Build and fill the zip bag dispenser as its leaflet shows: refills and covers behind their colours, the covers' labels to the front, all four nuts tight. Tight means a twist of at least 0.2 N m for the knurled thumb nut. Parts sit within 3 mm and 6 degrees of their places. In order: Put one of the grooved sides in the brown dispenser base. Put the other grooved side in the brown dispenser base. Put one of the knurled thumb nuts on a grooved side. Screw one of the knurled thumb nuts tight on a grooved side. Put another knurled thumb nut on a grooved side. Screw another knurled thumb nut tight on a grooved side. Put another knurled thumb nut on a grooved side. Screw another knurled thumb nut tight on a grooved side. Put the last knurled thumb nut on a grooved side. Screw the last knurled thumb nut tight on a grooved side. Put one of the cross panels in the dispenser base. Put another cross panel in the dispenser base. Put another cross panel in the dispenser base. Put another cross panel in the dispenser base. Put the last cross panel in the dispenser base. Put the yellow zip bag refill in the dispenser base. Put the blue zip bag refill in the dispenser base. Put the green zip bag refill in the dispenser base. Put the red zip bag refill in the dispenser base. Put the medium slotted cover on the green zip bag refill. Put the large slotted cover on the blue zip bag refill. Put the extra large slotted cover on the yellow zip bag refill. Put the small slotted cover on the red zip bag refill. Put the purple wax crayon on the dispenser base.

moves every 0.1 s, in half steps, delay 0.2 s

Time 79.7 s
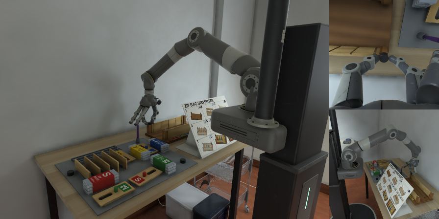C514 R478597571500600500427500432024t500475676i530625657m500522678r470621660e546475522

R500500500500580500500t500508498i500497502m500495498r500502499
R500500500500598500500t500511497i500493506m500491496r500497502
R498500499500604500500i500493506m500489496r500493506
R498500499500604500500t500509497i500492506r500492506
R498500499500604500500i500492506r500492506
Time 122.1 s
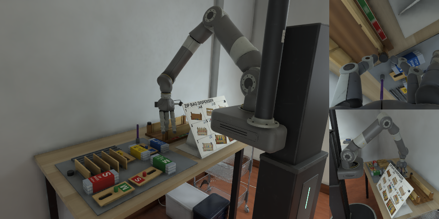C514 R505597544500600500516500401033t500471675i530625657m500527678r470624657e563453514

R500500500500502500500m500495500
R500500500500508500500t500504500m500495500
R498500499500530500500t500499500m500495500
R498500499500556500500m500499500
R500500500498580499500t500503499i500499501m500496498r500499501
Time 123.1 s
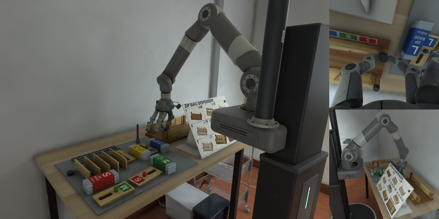C514 R504597545500600500425500434022t500475675i530618663m500520678r470618663e555451507

R503498500500604500500t500508498i500492505r500492505
R503500500500604500500i500492505r500492505
R501500498500604500500i500492505r500492505
R501498498498604499500i500492505r500492505
R501498498498604499500i500492504r500492504
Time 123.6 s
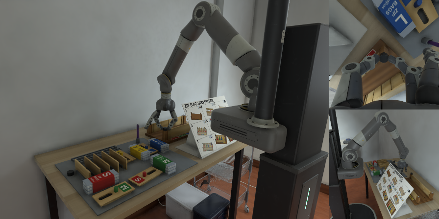C514 R504597545499600500404499528021t500475675i530606671m500520678r470606671e547451499

R501500496500604500500
R501500496500604500500i500496502r500496502
R501500496500604500500i500496502r500496501
R500500497500604500500e463510463
R500498497500604500500
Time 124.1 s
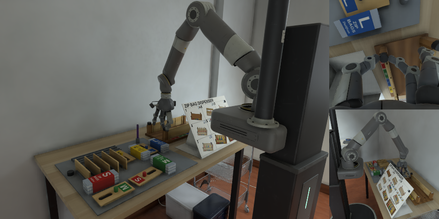C514 R505597545500600500472500596022t500476675i530597676m500521678r470596676e539452492

R500500497500602500500
R500500497498604499500
R500500497498604499500
R500500497500600500500
R500498497500582500500
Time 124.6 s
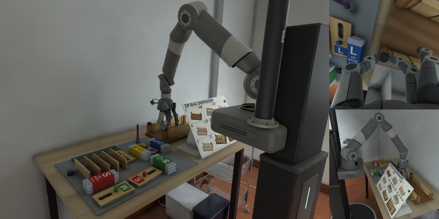C514 R505597545500600500566500575022t500476675i530595677m500521678r470594676e530456482

R500500497500558500500
R500500497500530500500
hold
R500500497500500500500
hold
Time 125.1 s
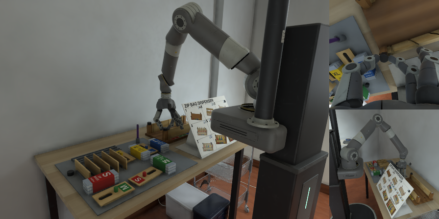C514 R505597545500600500593500537022t500476675i530595677m500521678r470594676e526458478

Rt500505498m500490497
R498498499500496500500t500502499m500497499
R500500497500492500500t500499500m500501500
R500500497500480500500t500498500m500502500
R501500498498464499500t500496500m500502499
R502500501498434499500t500495500m500503499
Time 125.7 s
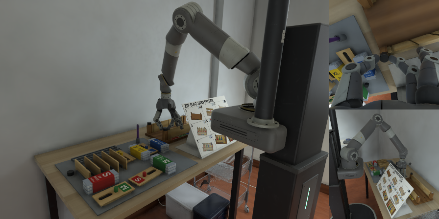C514 R504597544500600500590500543025t500475675i530595677m500524678r470594676e526457478

R502500501500406500500t500497500i500504498m500503500r500504498
R502500501500394500500
R500498500500392500500i500516491r500514493
R500498500500392500500i500519489r500521488
R500500500500392500500t500499500i500518488r500519488
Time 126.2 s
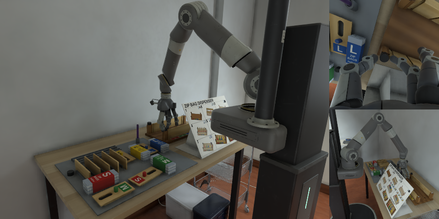C514 R505597545500600500527500596032t500471676i530601673m500527678r470600673e534453486

R500500500499394502500i500514490r500513491
R500500500497394500500i500509493r500509493
R500500500500394500500i500506495m500501500
R500500500500394500500
R501498498500392500500r500502498e526498526
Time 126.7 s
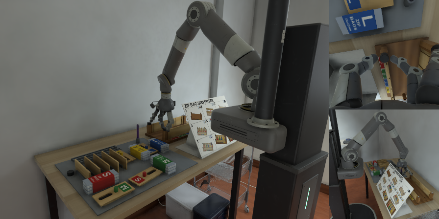C514 R504597545500600500431500572033t500470676i530624658m500527678r470623659e543451495

R500500500500394500500i500502498
R500500500500394500500
R502500501500394500500i500503497
R502500501500394500500
R500500500500392500500
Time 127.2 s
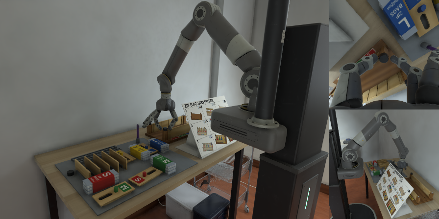C514 R505596545500600500403500478034t500470676i530622659m500528678r470625657e551451503

R498500499500392500500
R498500499500394500500
R501500498500394500500
R502500501500398500500
R502500501500418500500
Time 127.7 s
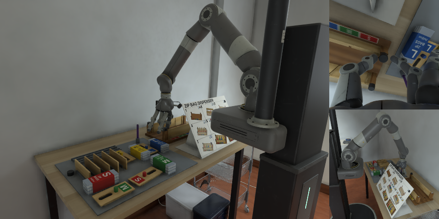C514 R504596544500600500470500405034t500470676i530622659m500528678r470625657e559452511

R500500500500442500500
R500500500500470500500
hold
R500500500500500500500
hold
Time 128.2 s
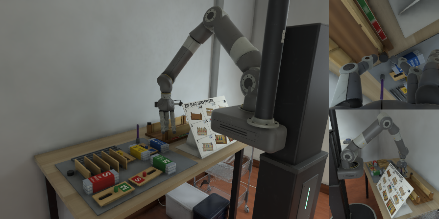C514 R505597545500600500517500401034t500470676i530622659m500528678r470625657e563453514

Rt500503500i500503497m500496500
R500500500500502500500t500504500m500495500
Rt500504500m500495500
R498500499500502500500t500504500i500503497m500495500
R498500499500508500500t500499500m500495500
R500498500500530500500t500499500m500495500
R500498500500556500500t500502500i500503497m500497499r500499501e482492481
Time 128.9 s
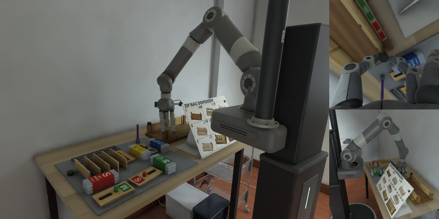C514 R504597544500600500515500401025t500474676i530621660m500522678r470625657e563453514

R500500500500580500500t500506499i500501499m500493497r500496504
R500500500500596500500t500509497i500497503m500489495r500493506
R502500501500604500500i500494505r500493506
R502500501500604500500i500492506m500488496r500492506
R500500500500604500500t500507498i500493505r500492506
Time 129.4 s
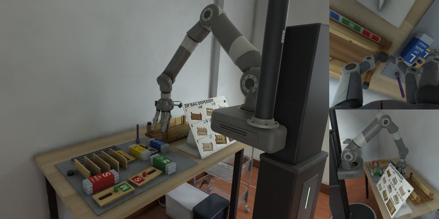C514 R504597544500600500449500414022t500475676i530618663m500520678r470620661e556451508

R500498500500606500500i500494504r500492506
R501498498500604500500i500495503r500492505
R501500498500604500500i500494504r500492505
R501500498500604500500i500494504r500492504
R501500498500604500500i500495503r500492504
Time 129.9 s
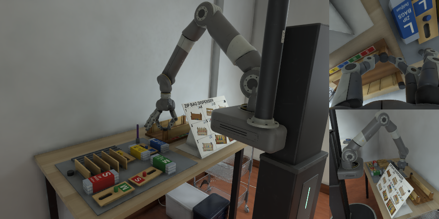C514 R504597545500600500400500498022t500475675i530608670m500520678r470608670e549451501

R501500498500604500500i500498501r500493503e467502468
R501500498500604500500m500488496r500493503
R500500497500602500500i500499500
R501500496498602499500
R503500497498604499500i500497501
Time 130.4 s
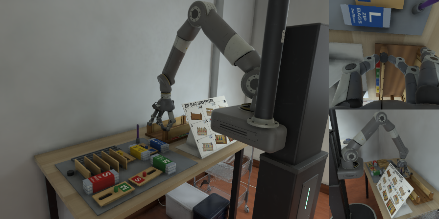C514 R504597545500600501445499583022t500475675i530603673m500520678r470596675e541451493

R500500497500606500500i500496502
R501500496500604500500
R501500496500604500500i500496502
R500500497500604500500
R500500497500600500500e464520461
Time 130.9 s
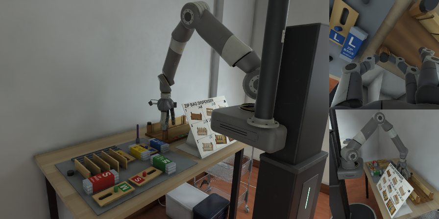C514 R505597545500600500541500591022t500476675i530598675m500521678r470595676e532454484

R500500497500582500500
R500500497500558500500
R500500497500530500500
hold
hold
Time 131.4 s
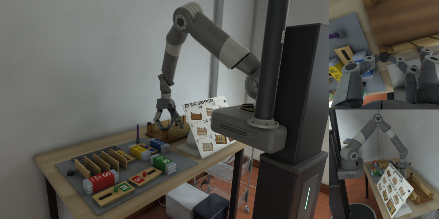C514 R505597545500600500592500538022t500476675i530596676m500521678r470595676e526458477

Rt500505499i500499500m500491497
R500496497500490500500t500502500m500497499
R498488499501460496500t500499500i500501500m500501500
R498482499503428493500t500498500i500501500m500502500
R498486499504412495500t500496500m500503500
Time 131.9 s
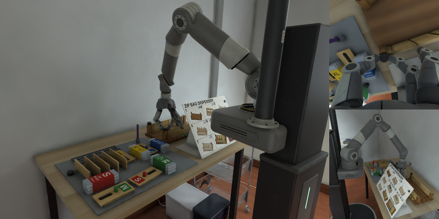C514 R505596545500600501590499543023t500475676i530595676m500522679r470595676e527457477

R501494498503412497500t500498500i500506497m500504500r500507497
R502498501501440498500t500498500i500516491r500516491
R500500500500474500500i500517490r500517490
Ri500515490r500516490
Ri500511492r500512492
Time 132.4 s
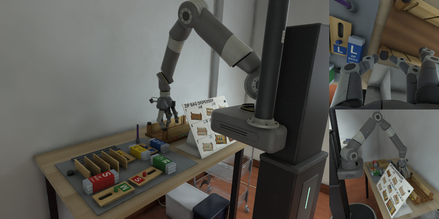C514 R504594545502600505544495589030t500473676i530607671m500526679r470605671e532453480

R502500501500500500500i500509492r500510492
Ri500507494r500507494
Rt500504500m500495499r500505496
Rm500494499
R500500503t500505500m500494500
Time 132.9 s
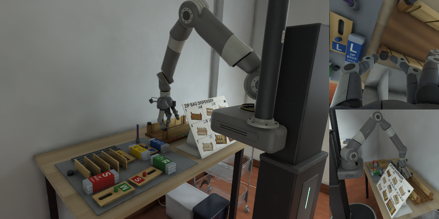C514 R504594545502600504543495590031t500472676i530621660m500526678r470623658e532453481

Rt500504500i500501499m500495500
Rt500504500m500495500
Rt500504500m500495500
Rt500504500m500495500
Rt500504500m500495500
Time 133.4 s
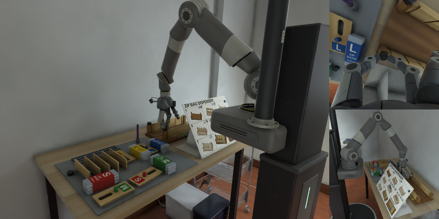C514 R504594545502600504543495590016t500478676i530623658m500517678r470625657e532453481

Rt500504500m500495500
R500500500t500505500m500495500
R498502499t500505500m500499499
R498508499t500505500m500499499
R500512500t500505500
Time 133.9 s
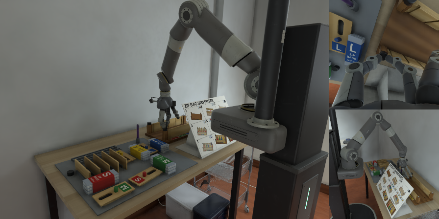C514 R504593545502600505543495590006t500483676i530623659m500513679r470625657e532453481

R500516500t500505500m500498499
R502520501500502500500t500505500
R502522504498518499500t500504498m500492497
R502522504498534499500t500512494i500498501m500478491r500497503
R502522504501544498500t500519490i500494505m500467483r500493506
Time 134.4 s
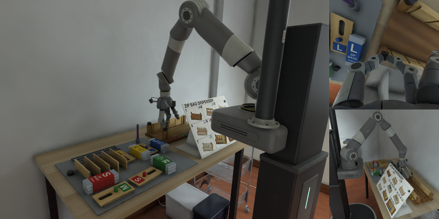C514 R504594545501600504545496589006t500487676i530623659m500516679r470625657e532453481

R503520503501548498500t500521489i500492506m500464481r500491507
R502520501501550498500t500521490i500494505r500490508
R502520501498548499500i500496503r500493505
R502520501498544499500i500498501r500497502
R503520500501540498500
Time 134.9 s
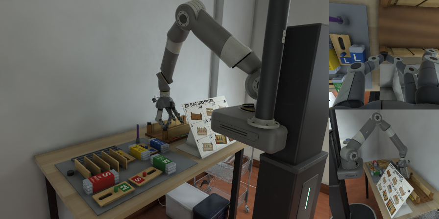C514 R504594545503600503578496562004t500488675i530611668m500515678r470611668e527456477

R503520500501534498500i500498501r500497502
R501520498500528497500i500495503r500496502
R500520500500518497500
Ri500495503r500497502
Ri500496502r500495503
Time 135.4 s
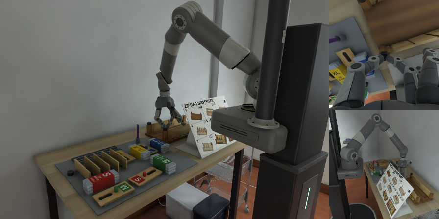C514 R504594545504600502593496535004t500488675i530606671m500515678r470606671e524459475

hold
R503520500498502499500i500497501r500499500
R503520500498514499500i500497501r500499500
R501520498498524499500i500497501r500499500
R501520498501518498500i500496502r500497501
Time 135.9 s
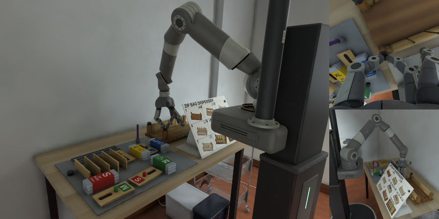C514 R504594545503600501594496533004t500488675i530600674m500515678r470601674e524459475

R503520500501508498500i500496502r500496502
R503520500498504499500
Rr500496502
R501520498
R503520500500504497500
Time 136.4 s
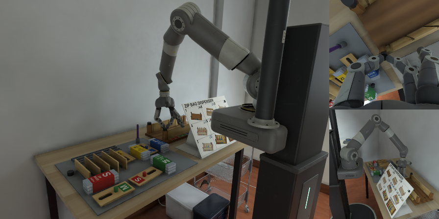C514 R504594545503600501597496523004t500488675i530595676m500515678r470597676e523459474

R503520500500514497500
R503520500500524500500
R503520500500520500500
hold
hold
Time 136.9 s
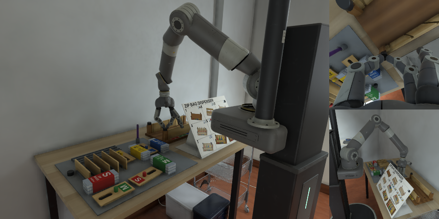C514 R504594545503600501599497512004t500488675i530595676m500515678r470595677e523460473

R503520500498514499500
R503520500498526499500
R503520500500520497500
hold
hold
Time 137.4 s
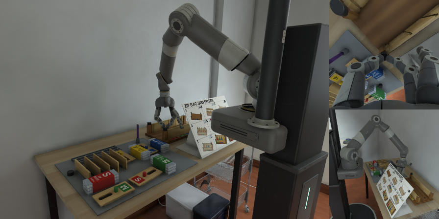C514 R504594545504600500600496501004t500488675i530595676m500515678r470595677e521461472

R501516498t500520490m500465482
R501510498498500499500t500512494i500508496m500475488r500508496
R501506498t500496499i500517491m500495496r500520488
R501500498498494499500t500486501i500527482m500509500r500521487
R500498497500464500500t500484501m500512500r500516489
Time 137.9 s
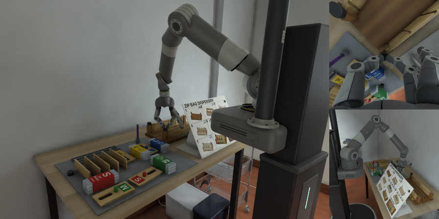C514 R505594545504600500600496500004t500487674i530603673m500515678r470603672e521461472

R498498499500432500500t500484502i500512490m500513502r500513490
R500500500500412500500t500493501i500506495m500506501r500509493
R500500500500404500500t500498500
R498500499500402500500i500501499
R498500499500408500500
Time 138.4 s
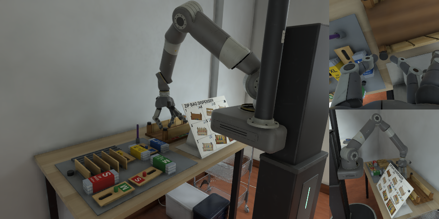C514 R504594545504600503580496560032t500471676i530625657m500526678r470625657e528456477

R500500500500440500500
R501500498500474500500
hold
hold
R500500503
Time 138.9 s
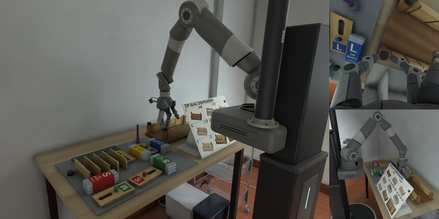C514 R504594545502600504543495590032t500471676i530625657m500527678r470625657e533453481

hold
R502500501t500504500m500495500
R502502501
Rt500504500m500494500
Rt500504501m500494500
Rt500504501m500494500
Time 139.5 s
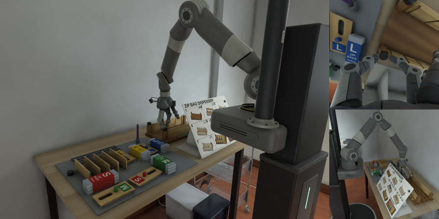C514 R504594545502600504543495590025t500474676i530625657m500522678r470625657e532453481

Rt500505500m500494500
Rt500506500m500494500
Rt500506500m500494500
Rt500506500m500494500
R500502500t500506499m500493499
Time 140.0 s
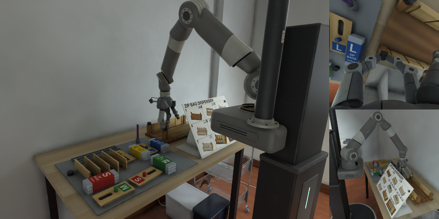C514 R504594545502600504543495590010t500481676i530625657m500514679r470625657e533453481

R498504499t500506499m500497499
R498510499t500506500
R500516500
R500522500t500501499m500496498
R502528501500502500500t500508496i500497503m500483493r500498502
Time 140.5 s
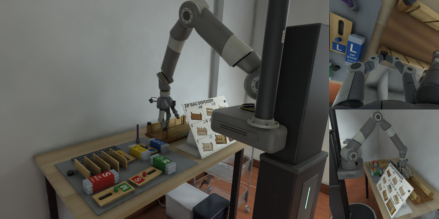C514 R504593545502600504543495590004t500487676i530625657m500514679r470625657e532453481

R502528504500516500500t500515492i500494505m500470485r500494505
R502528501498534499500t500522489i500493506m500462479r500491508
R502528501500544497500i500492506r500492506e467526487
R502528501500550497500i500492506r500492506e465528482
R502528501501550498500i500492506r500492506
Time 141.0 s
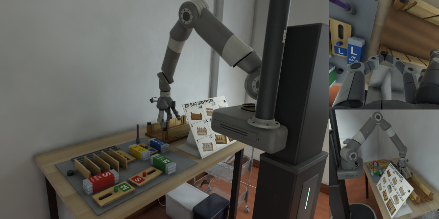C514 R504594545502600503558496581004t500487675i530619662m500514678r470618663e530454480

R502528501500550500500t500522490i500492505r500492505
R502528501498546499500i500492505r500493505
R502528501500540497500i500492505m500463480r500495503
R500526500500536497500i500492505r500496502
R500526500500532497500i500492504r500499500
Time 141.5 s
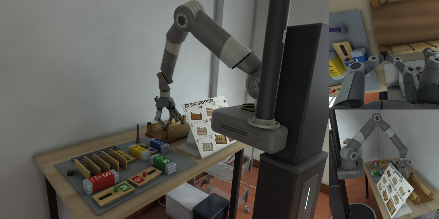C514 R504594545503600502586497550003t500487675i530606670m500514678r470607671e526458476

R500526500500520497500r500498501
Ri500496502r500496502
Ri500497501
hold
Rt500521490r500498501
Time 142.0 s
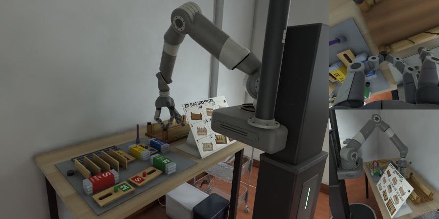C514 R504594545504600502594496535003t500487675i530597676m500514678r470601674e524459475

R501520498t500513494i500508496m500474487r500505497
R501514498t500496499i500520489m500495496r500515490
R501506498t500485501i500522487m500511499r500518489
R500498497500502500500t500483501i500519487m500514500r500516489
R490480490500496500500t500482502i500513490m500515501r500512490
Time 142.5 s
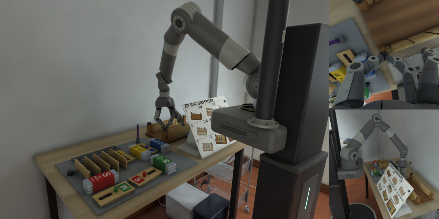C514 R505594545504600502594496535006t500485674i530612667m500514677r470612667e524459474

R478464480500490500500t500491501m500506501
R452466454500478500500t500498500
R427476428500464500500t500501500
R414486416500456500500
R411490413500452500500
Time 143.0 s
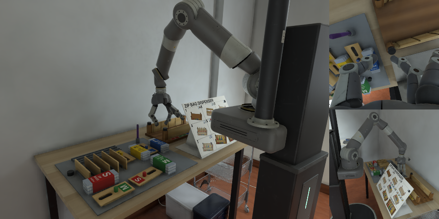C514 R495587535503600502587496550034t500470676i530625657m500527678r470624657e526454466

R412496414499450502500
R409498412497448500500
R409500412497448500500
R411502413499446502500
R409502412499444502500
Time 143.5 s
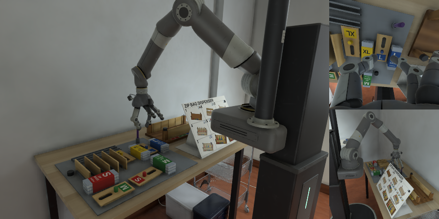C514 R470585511502600503553497584034t500470676i530625657m500527678r470624657e524455456

R409504412499444502500
R411508413499444502500
R411508413497444500500
R411510413497444500500e469542481
R411512413499446502500e467548481
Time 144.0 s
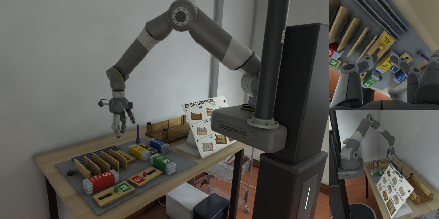C514 R445587487501600502502498600034t500470676i530625657m500527678r470624657e518462450

R411516413499446502500e466556485
R411518416497448503500e462566487
R411524416497450500500
R414530418497454500500
R427538428499460502500
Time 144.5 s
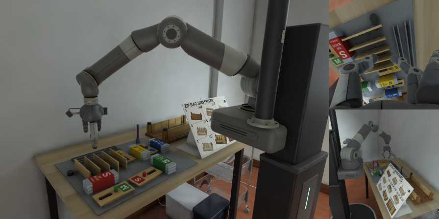C514 R420591463501600501452499588034t500470676i530625657m500527678r470624657e508480446

R438540443499466502500
R454538458497474503500
R473538479497484503500
R489526491499492502500
R495514496499496502500
